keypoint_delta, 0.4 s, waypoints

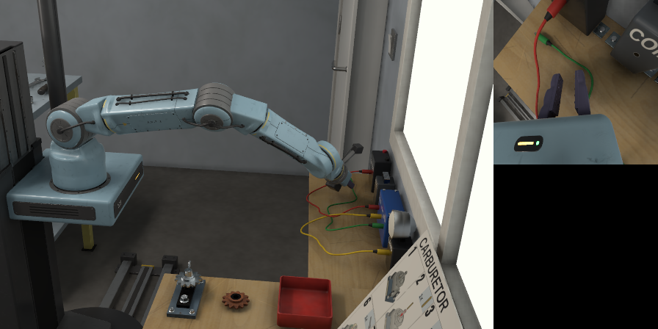R 317 751 1517, 54 65 54, 71 0 -70, 21. Base. Camera 799, 1 42 91, 100 -2 0

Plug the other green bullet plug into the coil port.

R498504523498498502499499503 B500499500
